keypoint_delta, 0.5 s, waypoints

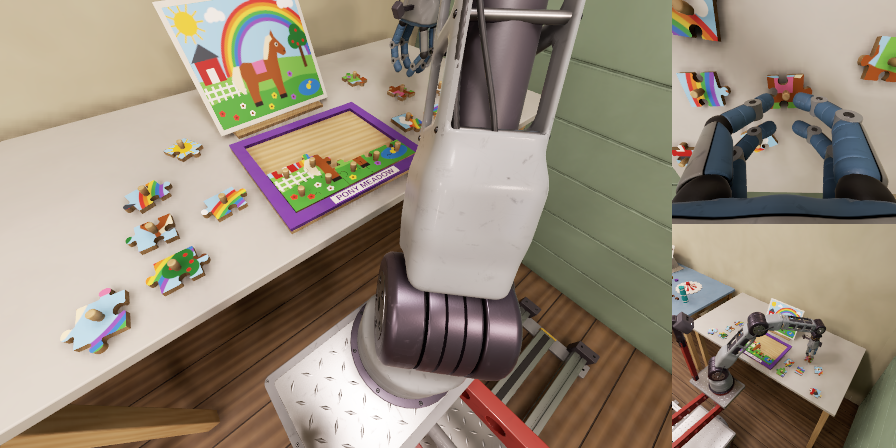R 191 256 718, 0 100 0, -64 0 77, 20, tips 18 -18 147, 18 18 146, -18 18 146, -18 -18 147. Base. Camera 328, 0 79 61, 100 0 0

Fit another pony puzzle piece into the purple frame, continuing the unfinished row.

R505514510502500500501500499t500500500i500500500m500500500r500500500 B500500500
